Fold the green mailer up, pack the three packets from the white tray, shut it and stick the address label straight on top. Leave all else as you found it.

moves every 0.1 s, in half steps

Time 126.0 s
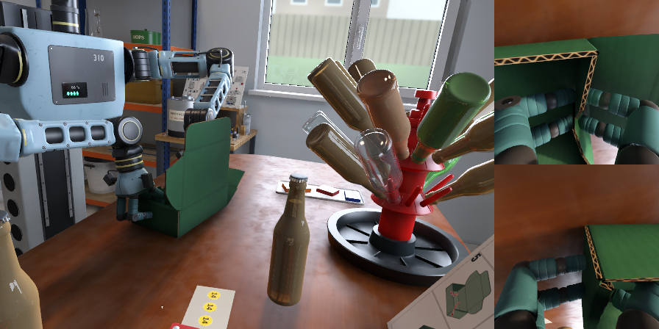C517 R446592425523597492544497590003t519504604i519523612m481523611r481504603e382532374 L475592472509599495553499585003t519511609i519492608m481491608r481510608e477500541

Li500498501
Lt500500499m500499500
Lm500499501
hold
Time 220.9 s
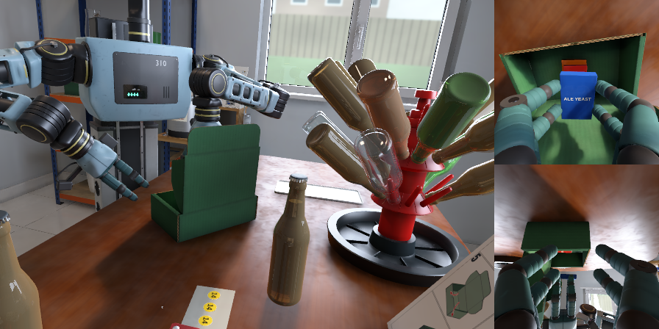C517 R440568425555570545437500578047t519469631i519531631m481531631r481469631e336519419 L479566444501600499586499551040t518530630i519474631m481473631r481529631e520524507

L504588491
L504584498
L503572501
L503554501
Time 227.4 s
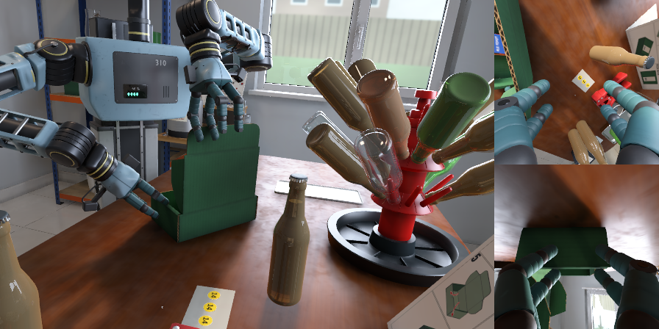C517 R451579427557569545437500578047t519469631i519531631m481532631r481469631e346528416 L488530407524593471558462427067t518541631i519459631m481459631r481542631e505490493

Rr500498501
Rm500498502 L502500499
L502500499500498500500
hold
Rr500498501 L504500498
hold
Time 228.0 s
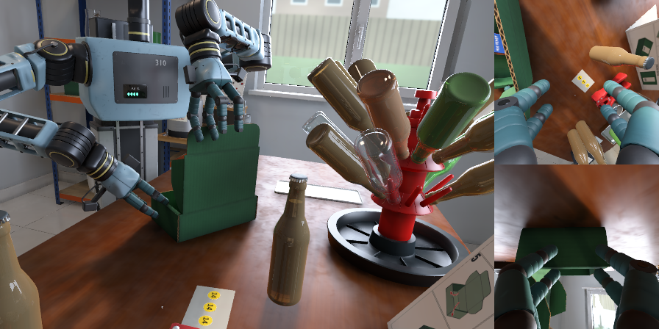C517 R451579427556569546437499578047t519469631i519531631m481532631r481469631e346528416 L488530407524593471558462428067t518541631i519459631m481459631r481542631e505490492

L502500499
hold
hold
L476498533497500499500
Rm500498501 L450496564
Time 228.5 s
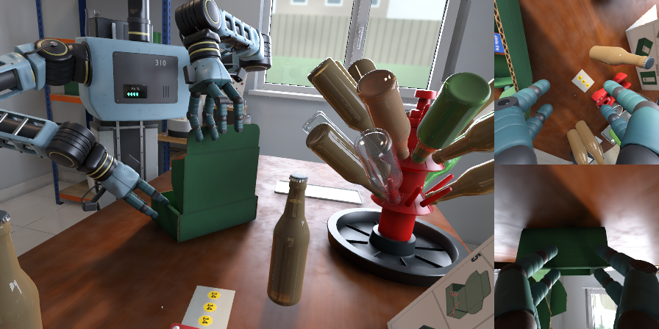C517 R451579427557569546438499578047t519469631i519531631m481532631r481469631e346528416 L487530408524593471558462428067t518541631i519459631m481459631r481542631e505490493

Rr500498501 L430502591
L424512600499500498500
L421528600
L425544598
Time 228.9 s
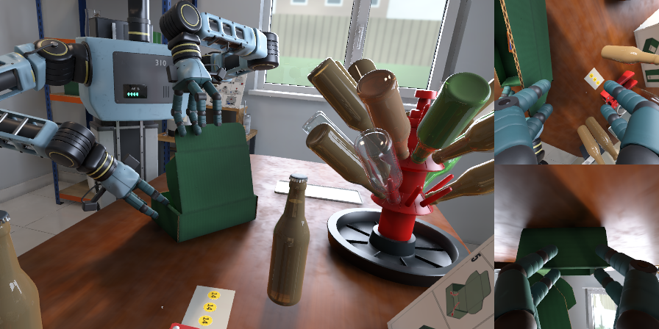C517 R451579427557569546438499578047t519469631i519531631m481532631r481469631e346528416 L475531423525592469558460429066t518541631i519460631m481459631r481542631e511489498

Rm500497500 L426560592
L432572587
L440582579
L445594572
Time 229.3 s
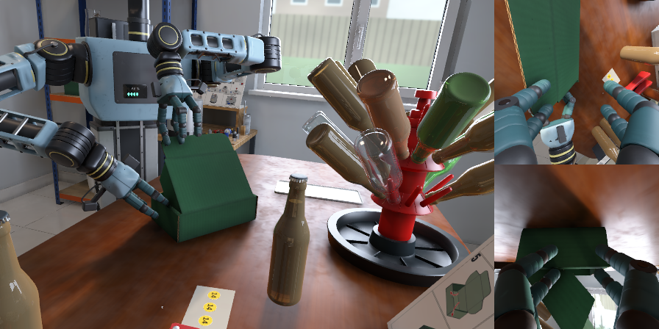C517 R451579427557569545438499578047t519469631i519531631m481532631r481469631e346527416 L464542437526591469558460429066t518541631i519460631m481460631r481542631e512492498

L453604561i500498500
L460610553
L469608541m500498500
L479600529
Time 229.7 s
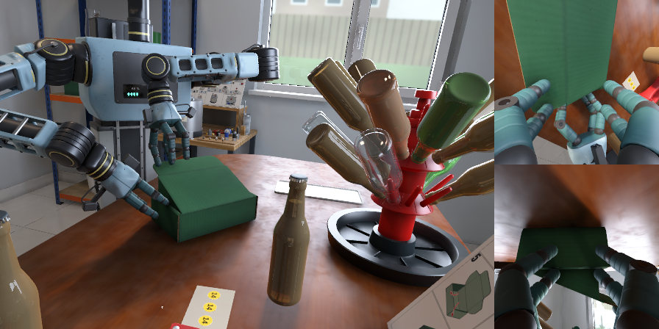C517 R451579427557569545438500579047t519469631i519531631m481532631r481469631e346527416 L457559446526592469558460429066t518541631i519459631m481460631r481542631e511499495

L487580518498502501500i500498500
Rm500496501 L494560510496502497500i500498500
L498546505494502497500i500498500m500498500
L501540502493500495500
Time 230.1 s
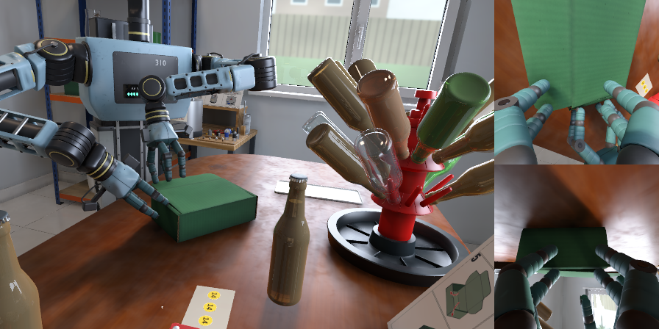C517 R451579427557569545438500579047t519469631i519531631m481532631r481469631e346527416 L455570448526591468557458429067t518541631i519459631m481459631r481542631e510504494

L504538498490500494500e486508489
L506536495488500490500
L511532490488500490500m500498500
Rr500499501 L515524485488500490500
